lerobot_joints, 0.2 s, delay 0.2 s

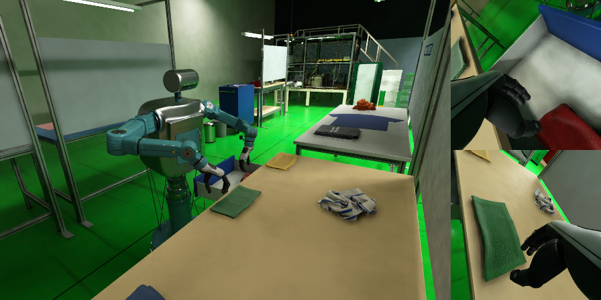R joints 101 61 -99 100 90 -45 -1, 557 -258 912, 0 0 -100, 76 65 0, 43, tips 15 18 124, 21 76 125, 4 76 125. L joints 42 56 -45 117 73 -81 -41, 393 252 798, -1 31 -95, -3 95 31, 45, tips 15 -17 124, 21 -77 125, 4 -77 125. Torso joints 250. Base. Camera 1155 -978 1435, -57 75 -34, 81 59 -3
{"right_j1.pos": 101.3, "right_j2.pos": 60.6, "right_j3.pos": -99.0, "right_j4.pos": 99.8, "right_j5.pos": 90.1, "right_j6.pos": -45.2, "right_j7.pos": -1.5, "right_grip.pos": 45, "right_thumb_x.pos": 15.0, "right_thumb_y.pos": 18.3, "right_thumb_z.pos": 124.2, "right_index_x.pos": 21.2, "right_index_y.pos": 76.1, "right_index_z.pos": 125.5, "right_middle_x.pos": 4.0, "right_middle_y.pos": 76.2, "right_middle_z.pos": 125.4, "left_j1.pos": 42.2, "left_j2.pos": 55.9, "left_j3.pos": -45.4, "left_j4.pos": 117.0, "left_j5.pos": 73.4, "left_j6.pos": -81.5, "left_j7.pos": -41.3, "left_grip.pos": 47, "left_thumb_x.pos": 14.8, "left_thumb_y.pos": -17.0, "left_thumb_z.pos": 124.4, "left_index_x.pos": 21.2, "left_index_y.pos": -77.0, "left_index_z.pos": 125.0, "left_middle_x.pos": 4.0, "left_middle_y.pos": -77.1, "left_middle_z.pos": 125.2, "t1.pos": 249.7, "forward.pos": 0.0, "left.pos": 0.0, "turn_left.pos": 0.0}

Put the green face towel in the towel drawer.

{"right_j1.pos": 98.1, "right_j2.pos": 55.8, "right_j3.pos": -95.5, "right_j4.pos": 92.8, "right_j5.pos": 101.7, "right_j6.pos": -48.0, "right_j7.pos": -22.2, "right_grip.pos": 52, "right_thumb_x.pos": 15.1, "right_thumb_y.pos": 14.3, "right_thumb_z.pos": 124.1, "right_index_x.pos": 21.2, "right_index_y.pos": 79.1, "right_index_z.pos": 125.4, "right_middle_x.pos": 4.0, "right_middle_y.pos": 79.1, "right_middle_z.pos": 125.3, "left_j1.pos": 44.0, "left_j2.pos": 63.6, "left_j3.pos": -37.0, "left_j4.pos": 117.9, "left_j5.pos": 87.9, "left_j6.pos": -81.9, "left_j7.pos": -46.5, "left_grip.pos": 51, "left_thumb_x.pos": 14.9, "left_thumb_y.pos": -14.3, "left_thumb_z.pos": 124.3, "left_index_x.pos": 21.2, "left_index_y.pos": -78.7, "left_index_z.pos": 124.9, "left_middle_x.pos": 4.0, "left_middle_y.pos": -79.0, "left_middle_z.pos": 125.1, "t1.pos": 249.8, "forward.pos": 0.1, "left.pos": 0.1, "turn_left.pos": 0.0}
